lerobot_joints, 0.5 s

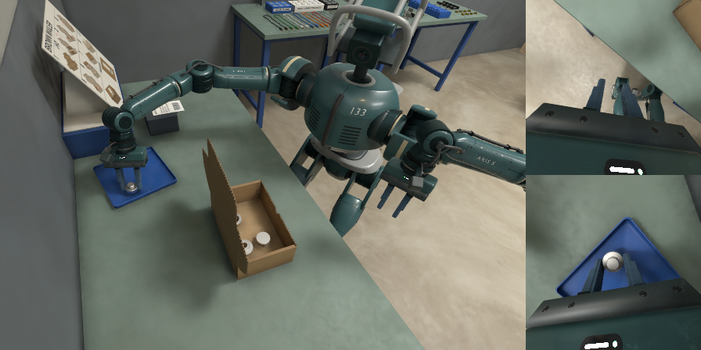R joints 98 42 -106 48 112 -74 -43, 633 -373 30, 19 19 -96, 72 -69 0, 35. L joints 150 76 -116 140 113 -95 62, 292 269 159, 21 0 -98, -1 -100 0, 30. Torso joints 247. Base. Camera 885 274 717, -58 -40 -71, -63 77 9
{"right_j1.pos": 97.8, "right_j2.pos": 41.7, "right_j3.pos": -106.1, "right_j4.pos": 48.4, "right_j5.pos": 111.8, "right_j6.pos": -74.0, "right_j7.pos": -42.6, "right_grip.pos": 32, "left_j1.pos": 149.7, "left_j2.pos": 75.9, "left_j3.pos": -116.0, "left_j4.pos": 140.0, "left_j5.pos": 112.7, "left_j6.pos": -95.0, "left_j7.pos": 61.8, "left_grip.pos": 27, "t1.pos": 246.7, "forward.pos": 0.0, "left.pos": 0.0, "turn_left.pos": 0.0}

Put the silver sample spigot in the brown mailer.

{"right_j1.pos": 112.6, "right_j2.pos": 55.8, "right_j3.pos": -109.5, "right_j4.pos": 79.8, "right_j5.pos": 108.6, "right_j6.pos": -77.3, "right_j7.pos": -24.9, "right_grip.pos": 0, "left_j1.pos": 149.8, "left_j2.pos": 75.9, "left_j3.pos": -116.0, "left_j4.pos": 139.9, "left_j5.pos": 112.8, "left_j6.pos": -95.1, "left_j7.pos": 61.7, "left_grip.pos": 27, "t1.pos": 246.5, "forward.pos": 0.0, "left.pos": -0.1, "turn_left.pos": 0.0}
